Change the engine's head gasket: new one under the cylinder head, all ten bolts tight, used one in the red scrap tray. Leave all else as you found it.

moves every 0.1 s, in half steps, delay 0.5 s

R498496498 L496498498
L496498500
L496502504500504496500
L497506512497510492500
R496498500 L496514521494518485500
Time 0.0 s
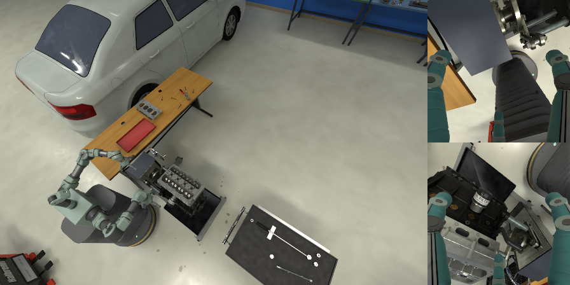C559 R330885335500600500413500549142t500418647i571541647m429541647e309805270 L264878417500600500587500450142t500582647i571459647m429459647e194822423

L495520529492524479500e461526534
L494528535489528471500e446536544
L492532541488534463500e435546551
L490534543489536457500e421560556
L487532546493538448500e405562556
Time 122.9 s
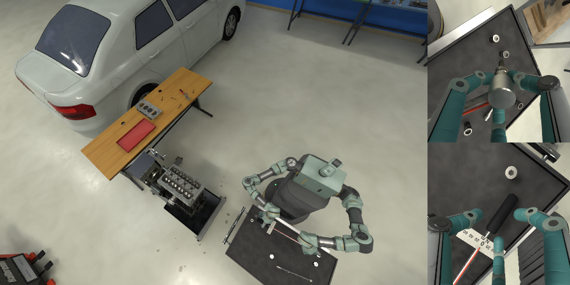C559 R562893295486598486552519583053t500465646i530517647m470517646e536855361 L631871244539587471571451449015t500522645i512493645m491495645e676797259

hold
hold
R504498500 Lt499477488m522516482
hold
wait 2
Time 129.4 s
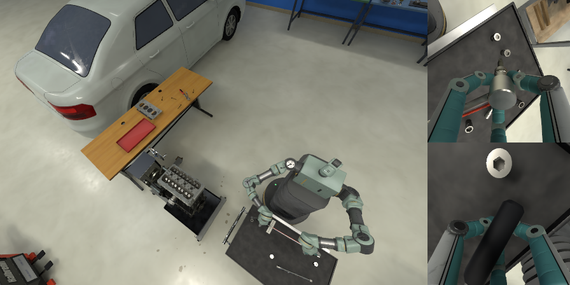C559 R561914295499599490558509581000t500489644i501510642m500499640e539873366 L631870243536589473572455447014t500522645i511493645m492494645e678798258

R472380497502502502500t500526482i479476474m515488484 L492486477519500524500
R496416517495512494500t500517489i488483485m498500506 L493492475514510517500
R522458540487524489500t500511494i500490498m491505515 L493496471505522508500
R544492560487532489500t500508497i502491502m490506516 L493500469498532502500
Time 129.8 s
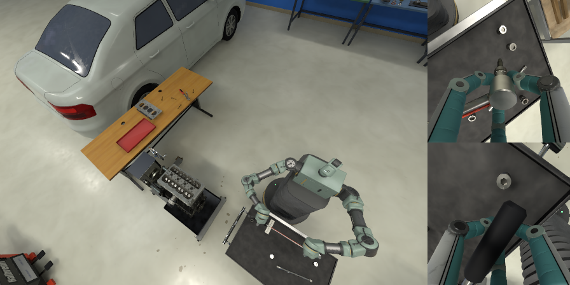C559 R554899295501599488558509581000t500490644i500511642m501499639e536863366 L628869241526595483576469444014t500522645i511493645m492494645e683801254

R553504565491534495500t500506499i504491504m491506515 L491500469494534501500
R561506564496536498500t500505501i506492506m490507515 L493502469494534499500
R567506559496536500500t500503501i509493506m488508514e495494527 L496502464494534499500t499468480i467524467m531522471
R574506555498536500500t500501501i510494506m487509514 L496504462496534498500t499468480
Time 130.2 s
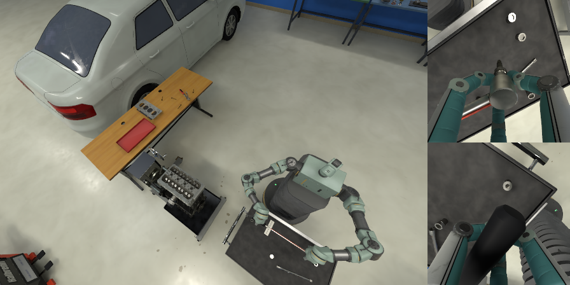C559 R550880295500599489559508580012t500501639i485502630m521487620e534846365 L626868237511599495579488440014t500522645i511492645m491494645e690806250

R578506550498536500500t500501500i511494505m486509513 L496502462496536500500t499469480
R583506546498536500500t500501500i511494505m485509513 L494502464494536501500t499469481
R587508541496536500500t500501499i510494503m486509511 L494502466494536501500t499469481
R596508532496536500500t500501499i509494503m486509511 L492502467494534501500t499469481m531521471
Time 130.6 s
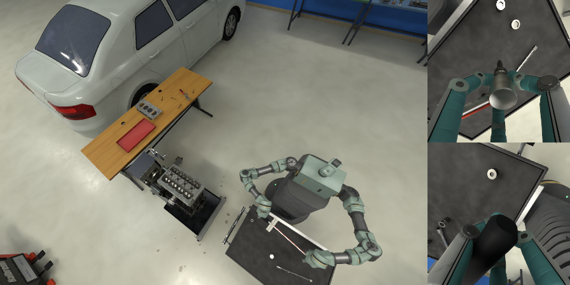C559 R558880304502599483573510567009t500501643i485503636m518488629e532846374 L623868232508599493567489426014t500521645i511492645m491494645e689810248

R601508522498536500500i508495503 L492502465494534501500t499469481
R608506511498536500500i507495502m487507510 L492502467494534501500t499469480
R609508505498536500500t500503499 L492500467494534501500t499469480
R613508500498534500500m487507509e556462382 L492502467494534501500t499469480
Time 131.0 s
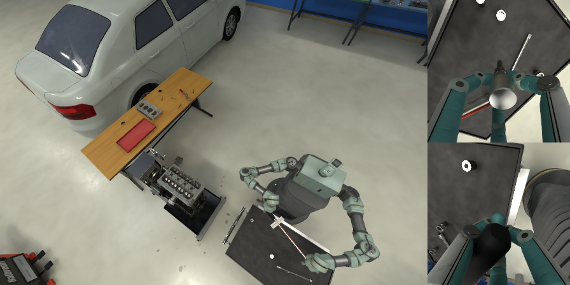C559 R571882312497598482586512550005t500497646i491506642m515491634e531842376 L621869226505599490550489414014t500522645i511492645m491494645e688815247

R612508496498534500500m487507509e568460378 L490500467496534500500t499469480
R614508490498534500500t500503498 L491502469496534500500t499469480i468524467
R607508485498534500500 L491500471496532500500t499469480
R577506488498524500500 L494498481496524500500t499469480
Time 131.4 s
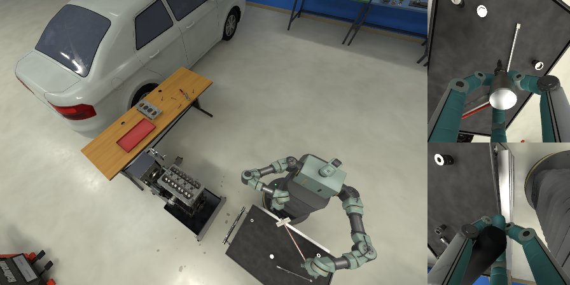C559 R587883316492598482594513531002t500495647i496506644m513493636e534835365 L619871220502599488531488406014t500522645i511492645m491494645e686819246

R542502496i502494500 Lt499469480
Lt499469480
L499494506496500500500t499469480
R501496506 Lt499469480
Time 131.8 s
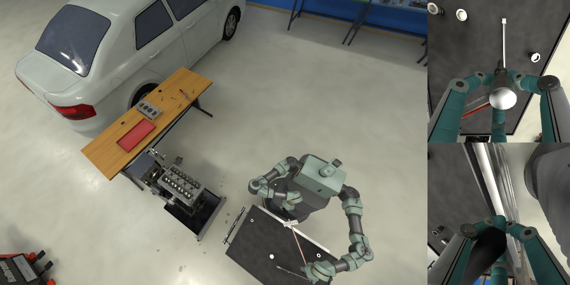C559 R605885315487598483598515511002t500494648i499507646m513495637e546826344 L617872214499599487511487401014t500522645i511492645m491494645e684823245

L502494504t499469480
Lt499469480
Lt499468480i468524468
Lt499468480 B500497499
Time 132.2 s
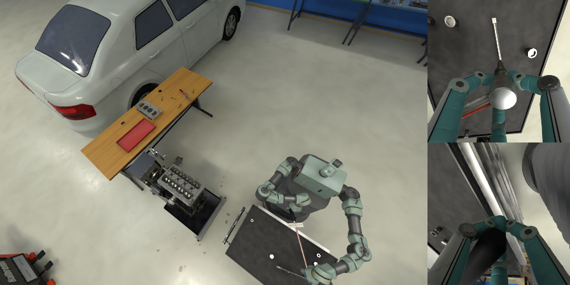C559 R615887312485598484599515501002t500493648i501507647m512495637e555821334 L616872211497599487501487401014t500522645i511493645m491494645e683825245

Lt499468480 B500492498
Lt498468480 B500485497
Lt498468480 B500479496
Lt498468480 B500473494
